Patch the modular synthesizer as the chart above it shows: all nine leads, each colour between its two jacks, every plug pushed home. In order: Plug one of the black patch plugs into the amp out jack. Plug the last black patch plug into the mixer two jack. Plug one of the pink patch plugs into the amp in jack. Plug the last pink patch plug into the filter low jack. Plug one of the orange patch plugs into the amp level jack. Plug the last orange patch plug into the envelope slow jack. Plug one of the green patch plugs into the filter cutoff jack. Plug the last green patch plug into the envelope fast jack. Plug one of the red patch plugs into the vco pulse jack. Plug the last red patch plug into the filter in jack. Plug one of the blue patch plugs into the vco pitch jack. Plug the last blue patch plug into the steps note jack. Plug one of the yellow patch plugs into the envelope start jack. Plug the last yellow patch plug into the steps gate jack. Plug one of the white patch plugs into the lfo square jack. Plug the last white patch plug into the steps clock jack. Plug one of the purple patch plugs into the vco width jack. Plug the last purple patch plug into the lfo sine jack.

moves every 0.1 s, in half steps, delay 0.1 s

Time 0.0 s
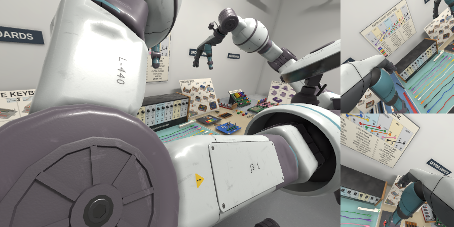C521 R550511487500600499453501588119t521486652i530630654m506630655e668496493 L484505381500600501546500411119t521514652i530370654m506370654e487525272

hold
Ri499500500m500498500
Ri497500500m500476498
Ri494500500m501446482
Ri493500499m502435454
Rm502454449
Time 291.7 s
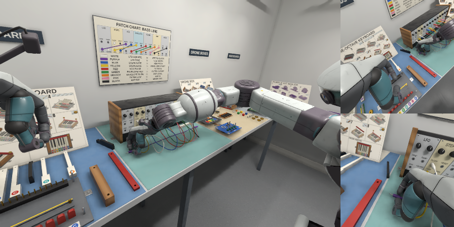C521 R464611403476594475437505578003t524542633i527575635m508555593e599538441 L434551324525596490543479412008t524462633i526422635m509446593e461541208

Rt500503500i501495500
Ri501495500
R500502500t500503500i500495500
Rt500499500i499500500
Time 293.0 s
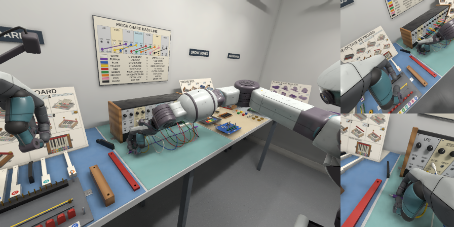C521 R464611403476594475437505578000t524545633i528568635m509555587e599538441 L434551324525596490543479412008t524462633i526422635m509446593e461541208

R474452476498502502500t501504499
R457446457498502504500i501496498m500500498e463474478
R446440443496502506500t501505498i501495497m500500496e450474471
R442438441496502506500e448472467
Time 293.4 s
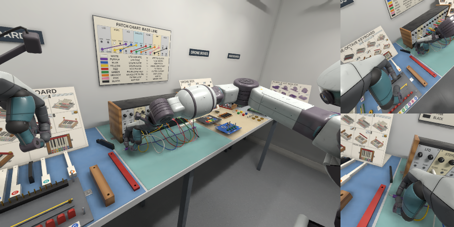C521 R459603398475593474438505578000t524545633i528569636m509555586e595535439 L434551324525596489543479412008t524462633i526422635m509446593e461541208

R442430441496502508500m500500496e448474465
R442416443495504510500m500500496e452466465
R446404441495504510500t501505498i501494497m500501497e456464463
R446392443493506510500t501507497i501493497m500501498e460462462
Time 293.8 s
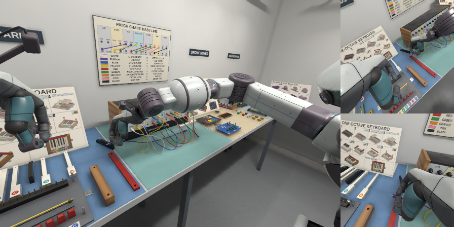C521 R447588386469591472439504579000t524545633i528569635m509555581e585529432 L433551324525596489543479412008t524462633i526422635m509446593e461541208

R446382443493506512500t501506498i501494497e459456458
R449384445493506514500e461454456
R448382443493504514500t501507497i501493496e463454454
R449384445493504512500t501508496e461458450
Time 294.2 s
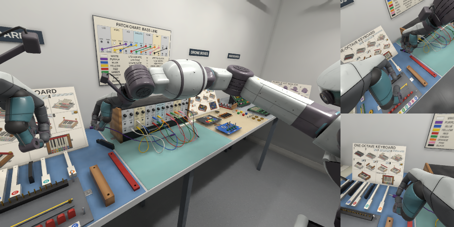C521 R436565374461587469442503582000t524545633i528568636m509556579e576520423 L433551324525596489543479412008t524462633i526422635m509446593e461541208

R455380447493506512500t501509496i501491495e465456450
R463378450493506514500t501510495i502490494e473454454
R481376459495504514500t501511495i502489494e492452466
R500376468495504514500e503452476
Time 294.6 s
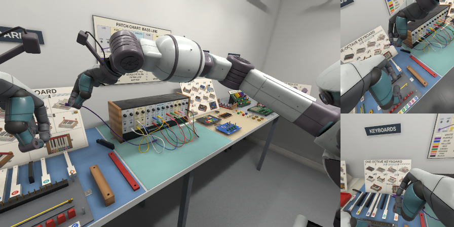C521 R426540363452581466445503583000t524546633i527568636m509556579e569511413 L433551324525596490543479412008t524462633i526422635m509446593e461541208

R525380478493506514500e522452493
R543388483493506512500t501507496i502492495m500500499e534454504
R569404484495504510500t500504498i501495497e549454517
R589424481496502508500t500505498i501494497e562460528
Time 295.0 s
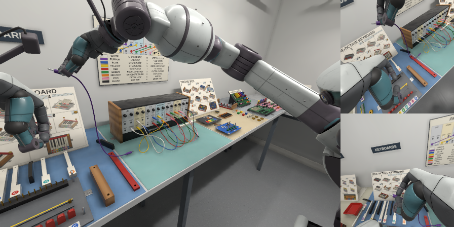C521 R429515357444575464448501585000t524546633i527568636m509556579e572501410 L433551324525596490543479412008t524462633i526422635m509446593e461542208

R607450475t501506497i501493496e570466536
R617472475498500502500t501508496i502492495e572474538
R619484473t501509496i502491495e572476536
R621492475t501510495i502490494e568486536
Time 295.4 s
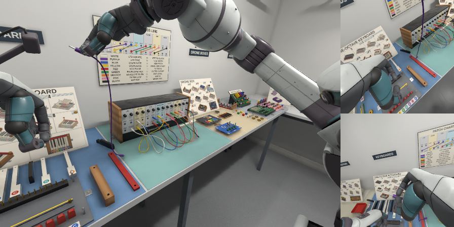C521 R450502353440571464449500586000t524546633i527568636m509556578e586493417 L434551324525596490543479412008t524462633i526422635m509446593e461542208

R623492482t501511495i502489494e555516545
R624492498500500498500e539554556
R620494529i502489493e554556561
R612496555e584540561
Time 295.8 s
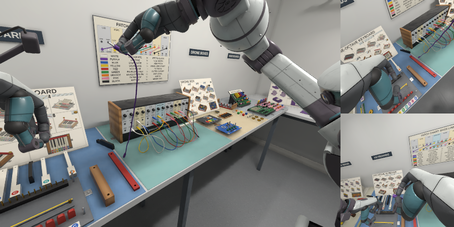C521 R475500349439571464449500586000t524546633i528569636m509556578e598496426 L434551323525596490543480412008t524462633i526422635m509446593e461542208

R603496578e606532560
R594498594e612540557
R585500605e615546553
R581500609e613550545
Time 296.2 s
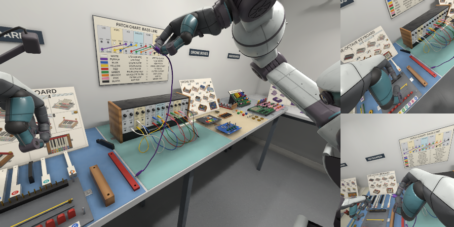C521 R497499363439570464449500586000t524546633i528569636m509556578e617504438 L434551324525596490543480412008t524462633i526422635m509446593e461542208

R581500609e616548537
R583498605e618550531
R586498603e615548521
R588498601e617550515
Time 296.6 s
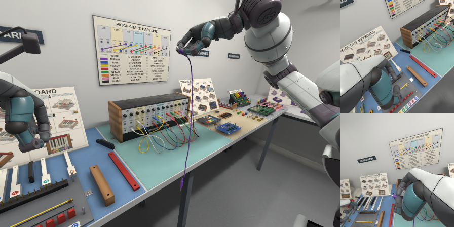C521 R514498386439571464449501586000t524546633i528569636m509556578e642514446 L433551324525596490543479412008t524462633i526422635m509446593e461542208

R588496601e617546507
R590496599e612544499
R592496597e608544493
R592496595e605542488
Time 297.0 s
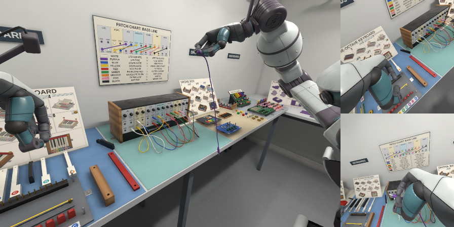C521 R530498404439571463449501586000t524546633i528569636m509556578e666524447 L433551324525596490543479412008t524462633i526422635m509446593e461541208

R592496595e601538482
R592496595e595536478
R592496595e589532475
R588496591
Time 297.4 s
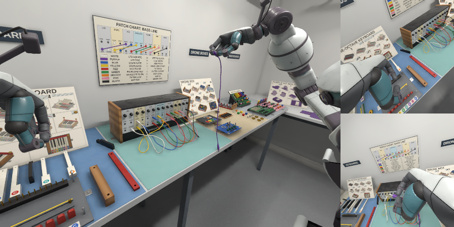C521 R551497426439571463449501586000t524546633i528569636m509556578e687532444 L434551324525596490543479412008t524462633i526422635m509446593e461542208

R573498576
R551498555
R526498528
Rt501507496i501492495
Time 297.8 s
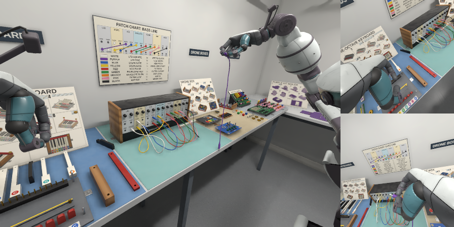C521 R567496442439570463449501586000t524546633i528569636m509556578e699537439 L434551324525596490543479412008t524462633i526422635m509446593e461542208

Rt501504498i500494497
hold
hold
hold
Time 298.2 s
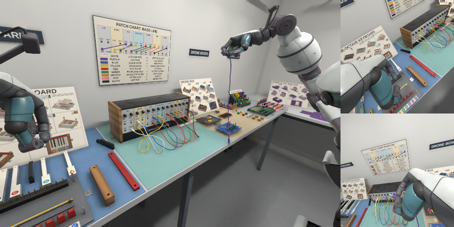C521 R568496443439571463449501586000t524545633i527568636m509556578e700537439 L433551323525596490543479412008t524462633i526422635m509446593e461542208

hold
R500500500
hold
hold
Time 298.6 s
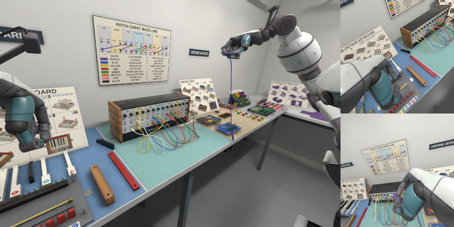C521 R568496443439571463449501586000t524545633i527568636m509556578e700537439 L433551324525596490543479412008t524462633i526422635m509446593e461542208

hold
hold
hold
hold
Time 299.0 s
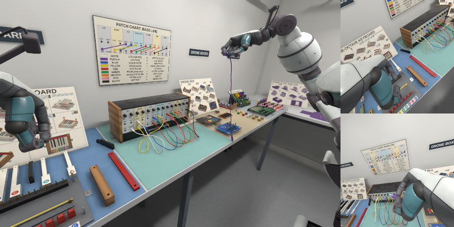C521 R568496443439571463449501586000t524545633i527568636m509556578e700537439 L434551324525596490543479412008t524462633i526422635m509446593e461542208

hold
hold
hold
hold
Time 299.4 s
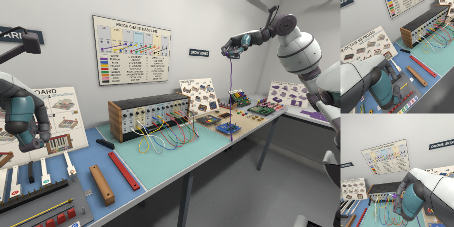C521 R568496443439571463449501586000t524545633i527568636m509556578e700537439 L433551324525596490543479412008t524462633i526422635m509446593e461542208

hold
hold
hold
hold
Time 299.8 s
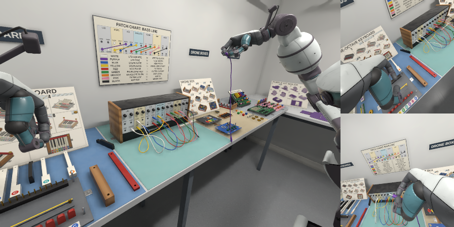C521 R568496443439571463449501586000t524545633i527568636m509556578e700537439 L433551324525596490543479412008t524462633i526422635m509446593e461542208

hold
hold
hold
hold
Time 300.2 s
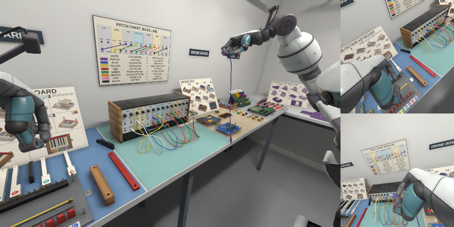C521 R568496443439571463449501586000t524545633i527568636m509556578e700537439 L433551324525596490543479412008t524462633i526422635m509446593e461542208

hold
hold
hold
hold
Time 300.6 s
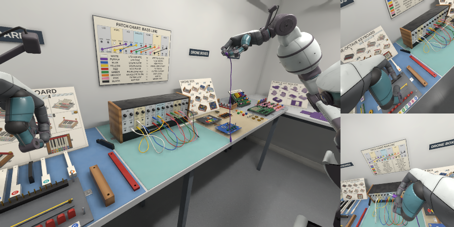C521 R568496443439571463449501586000t524545633i527568636m509556578e700537439 L433551324525596490543479412008t524462633i526422635m509446593e461542208

hold
hold
hold
hold
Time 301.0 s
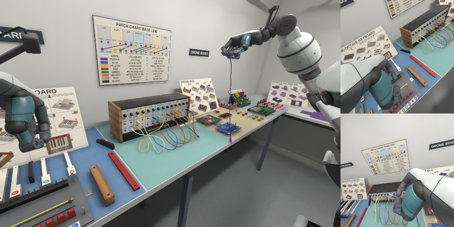C521 R568496443439571463449501586000t524545633i527568636m509556578e700537439 L433551324525596490543479412008t524462633i526422635m509446593e461542208

hold
hold
hold
hold
hold
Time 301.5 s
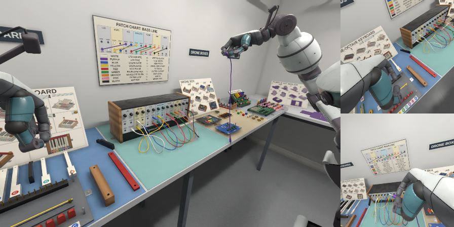C521 R568496443439571463449501586000t524545633i527568636m509556578e700537439 L433551324525596490543479412008t524462633i526422635m509446593e461542208

hold
R480498505
R458496509
R440498510
R436498506e453482517
